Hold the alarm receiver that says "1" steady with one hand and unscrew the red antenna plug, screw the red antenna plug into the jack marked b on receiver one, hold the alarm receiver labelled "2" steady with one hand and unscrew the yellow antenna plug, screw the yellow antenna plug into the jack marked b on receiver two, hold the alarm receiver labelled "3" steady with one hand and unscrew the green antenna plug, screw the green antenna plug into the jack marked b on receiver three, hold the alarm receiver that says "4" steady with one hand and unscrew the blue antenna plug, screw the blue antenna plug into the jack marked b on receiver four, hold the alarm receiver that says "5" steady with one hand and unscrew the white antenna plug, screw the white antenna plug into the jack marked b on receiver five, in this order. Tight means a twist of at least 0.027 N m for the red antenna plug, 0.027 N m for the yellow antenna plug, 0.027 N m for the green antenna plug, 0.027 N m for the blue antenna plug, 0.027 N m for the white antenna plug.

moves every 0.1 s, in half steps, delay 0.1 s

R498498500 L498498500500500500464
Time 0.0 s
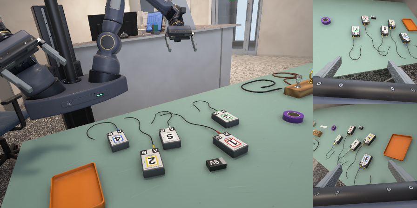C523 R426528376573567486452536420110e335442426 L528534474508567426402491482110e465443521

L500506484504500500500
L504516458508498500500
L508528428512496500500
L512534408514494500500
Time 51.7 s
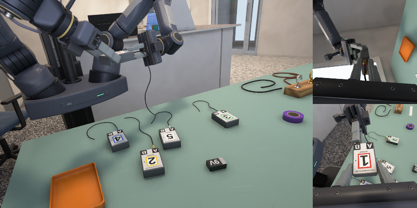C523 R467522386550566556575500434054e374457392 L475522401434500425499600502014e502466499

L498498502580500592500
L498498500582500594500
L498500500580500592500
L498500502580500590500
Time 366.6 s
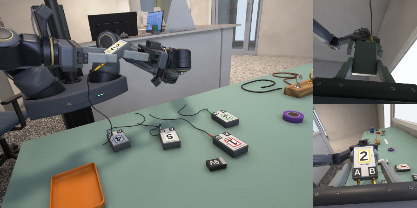C523 R469518386583523552550511414074e363460386 L472517388420471447552514415054e512563491

hold
R498498502
hold
R498498502500500500460
R498498502500500500460
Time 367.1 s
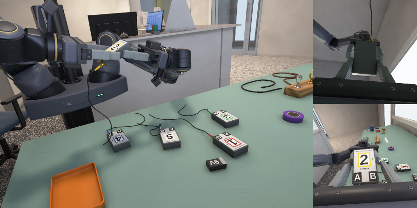C523 R469518386582524551550512414074e363460386 L472517387420471447552514415054e512563491

R498498502500500500460
hold
R498498500500500500460
R498498502500500500490
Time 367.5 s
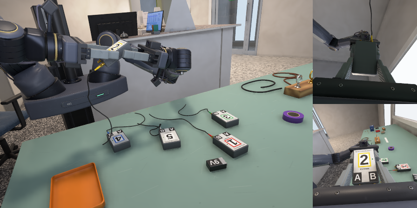C523 R469518386582524551550512414055e363459386 L472517387420471447552514415054e512563491

R498500502500500500490
R498500502500500500490
hold
hold
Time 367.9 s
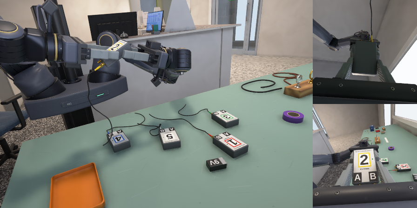C523 R469518386582524551550512414054e363460386 L472517387420471447552514415054e512563491

hold
hold
hold
hold
L498498502500500500520
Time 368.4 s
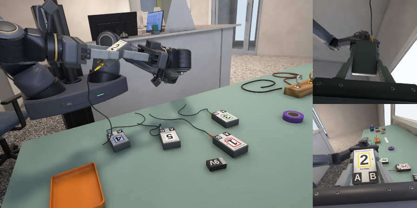C523 R469518386582524551550512414054e363460386 L472517387420471447552514415054e512563491

hold
hold
hold
hold
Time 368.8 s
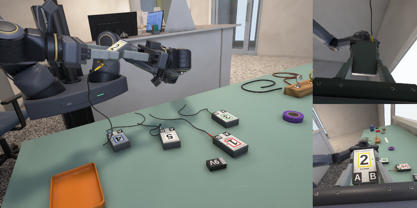C523 R469518386582524551550512414054e363460386 L472517388420471447552514416063e512563491

hold
L502498504
L516496514
L532496524
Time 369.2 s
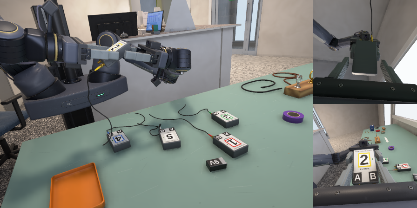C523 R469518386582525551550512414054e363460386 L473517388420471447551514415074e512563492

L542496534502498498500
R502500502498502502500 L544494538506494494500
R516508502498516510500 L546494544512488488500
R532516504496532518500 L544494546520484488500
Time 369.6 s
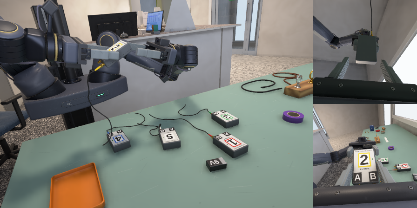C523 R470518386583526550548512413054e363459388 L482516395421475443555515418074e515559502

R544524504498546526500 L540494548540484500500e522438584
R552530502498556528500 L536494546560484514500e520420590
R556536502500562530500 L534496544570482526500e516396594
R552536502502564528500e542492522 L530496540570480532500e508388586
